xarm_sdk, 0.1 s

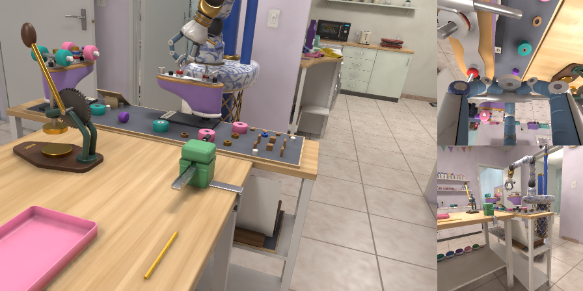R 526 64 1030, 5 -41 -91, 95 -26 17, 21, tips 0 -20 130, 16 9 131, -16 9 132. Base. Camera 1644 563 1246, -88 -26 -39, -32 94 10
arm.set_servo_cartesian([525.6, 64.4, 1030.4, 169.1, 22.2, 70.6])
arm.set_gripper_position(127)
arm.move_thumb(0.0, -19.9, 130.4)
arm.move_index(15.9, 8.8, 130.6)
arm.move_middle(-15.5, 8.6, 132.4)
base.move(0.0, 0.0, 0.0)

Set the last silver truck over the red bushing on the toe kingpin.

arm.set_servo_cartesian([484.8, 29.6, 1040.7, 167.0, 23.5, 64.3])
arm.set_gripper_position(40)
arm.move_thumb(0.0, -11.9, 126.3)
arm.move_index(1.7, 1.5, 121.2)
arm.move_middle(0.9, 0.4, 118.9)
